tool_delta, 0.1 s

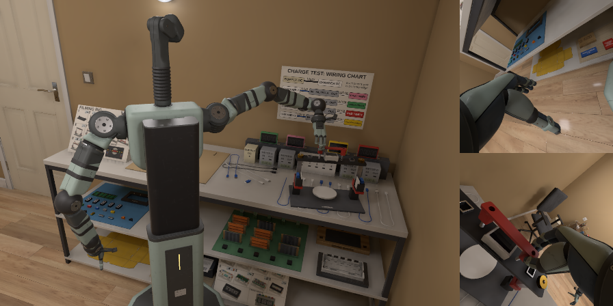R 443 574 1403, 4 100 -3, -11 -2 -99, 15, tips 14 25 104, 19 53 105, 6 52 105, -8 36 47. L -564 1092 1191, 1 100 2, 34 1 -94, 81, tips 13 10 103, 18 -89 104, 3 -90 105, -11 -90 102. Base. Camera 1620, 1 40 92, 100 -3 0

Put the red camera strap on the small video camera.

R499499521500500500485t502519494i499489497m499492497r500500500 L500500500t500500500 B500500500
